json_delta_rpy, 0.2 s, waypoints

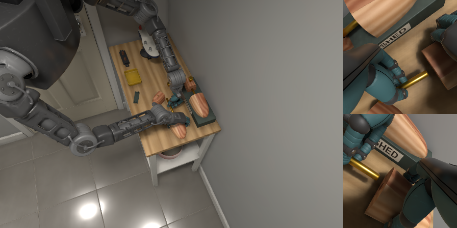R 514 49 21, 0 0 -100, 84 55 0, 79, tips 15 0 124, 21 95 125, 3 94 126, -13 91 122. L 459 145 44, -47 -31 -82, -68 -47 57, 7, tips 15 -34 124, 23 -55 125, 6 -56 125, -10 -43 56. Base. Camera 558 -513 1108, -7 49 -87, 98 21 4

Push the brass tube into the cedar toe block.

{"right": {"position": {"x": 0.5, "y": 0.3, "z": 0.6}, "grip": 0.67, "thumb": {"thumb_x": 0.8, "thumb_y": 31.8, "thumb_z": -2.0}, "index": {"index_x": -0.5, "index_y": -19.2, "index_z": 0.7}, "middle": {"middle_x": 0.2, "middle_y": -9.2, "middle_z": -0.2}, "ring": {"ring_x": 0.2, "ring_y": -4.3, "ring_z": 0.1}}, "left": {"position": {"x": 0.1, "y": 0.2, "z": -11.4}, "rotation": {"roll": 0.1, "pitch": -0.3, "yaw": 0.0}, "grip": 0.00, "thumb": {"thumb_x": 1.5, "thumb_y": -14.6, "thumb_z": -4.6}, "index": {"index_x": -0.9, "index_y": 6.8, "index_z": -2.4}, "middle": {"middle_x": -0.2, "middle_y": 6.5, "middle_z": -2.9}, "ring": {"ring_x": 0.0, "ring_y": 0.8, "ring_z": -0.3}}}
